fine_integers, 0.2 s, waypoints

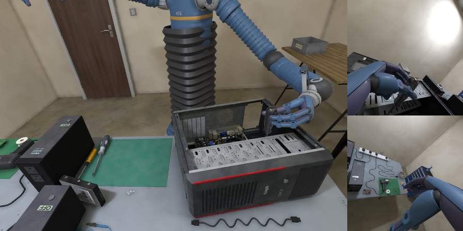R 870 12 627, 0 0 -100, 100 0 0, 116, tips 15 -27 139, 23 111 142, 6 111 142, -11 112 137. L 524 898 244, 77 -60 -19, -62 -78 -6, 29, tips 15 -21 145, 24 -66 142, 6 -65 142, -9 -36 58. Camera 1056 1096 598, -50 -67 -55, -76 64 -9
86963,1192,62721,-22207,-22219,64,11620,1503,-2703,13872,2305,11073,14222,605,11098,14213,-1055,11153,13746,52410,89844,24404,20257,-7731,17143,2917,1464,-2130,14488,2353,-6583,14235,604,-6510,14166,-899,-3594,5790

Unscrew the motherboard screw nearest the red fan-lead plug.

87057,1361,62636,-22197,-22215,69,11620,1502,-2701,13873,2305,11069,14224,607,11094,14215,-1056,11148,13747,52198,89864,24314,18946,-9218,16169,1388,1611,-3779,14487,2214,-5427,13875,587,-5449,13746,-897,-3597,5784
